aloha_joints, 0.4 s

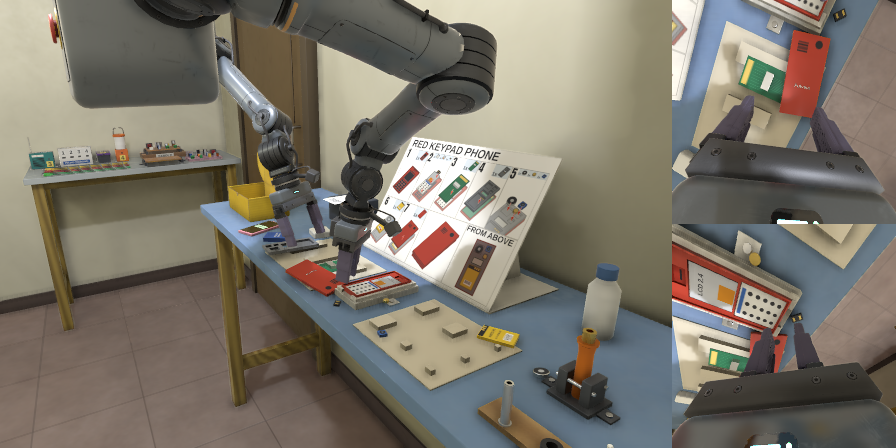R joints 71 13 -110 91 -59 -11 40, 360 4 995, -10 13 -99, -81 -59 0, 30. L joints 80 54 -125 120 -31 -26 -118, 355 186 1029, 20 -28 -94, -96 -23 -13, 80. Torso joints 671. Base. Camera -99 -756 1382, 47 83 -30, 86 -50 -2
[1.389, 0.939, -2.187, 2.102, -0.540, -0.455, -2.060, 0.85, 1.239, 0.221, -1.924, 1.585, -1.035, -0.200, 0.690, 0.31, 0.671, 0.000, 0.000, 0.000]

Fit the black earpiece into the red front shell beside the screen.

[1.389, 0.939, -2.187, 2.102, -0.540, -0.456, -2.060, 0.85, 1.204, 0.230, -1.951, 1.579, -0.978, -0.142, 0.516, 0.31, 0.671, 0.000, 0.000, 0.000]
